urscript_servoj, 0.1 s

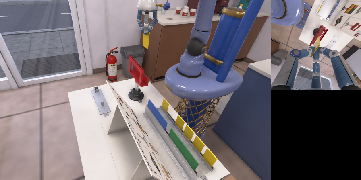R joints -14 -1 -15 92 0 92 -1, 402 -6 414, -4 1 -100, 100 1 -4, 1, tips 0 -11 146, 6 5 146, -6 5 145. Torso joints 514. Base. Camera 771 654 658, -35 -70 -62, -91 41 5
servoj([-0.2429, -0.0228, -0.2585, 1.6015, 0.0017, 1.6045, -0.0252])
rq_move(252)
set_thumb([0.000, -0.011, 0.146])
set_index([0.006, 0.005, 0.146])
set_middle([-0.006, 0.005, 0.145])
set_torso([0.514])
set_base([0.000, 0.000, 0.0000])

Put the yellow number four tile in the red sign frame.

servoj([-0.2123, -0.0027, -0.2817, 1.7734, -0.0028, 1.4150, -0.0745])
rq_move(255)
set_thumb([0.000, -0.002, 0.142])
set_index([-0.002, -0.002, 0.140])
set_middle([0.003, -0.001, 0.140])
set_base([0.000, 0.000, 0.0001])
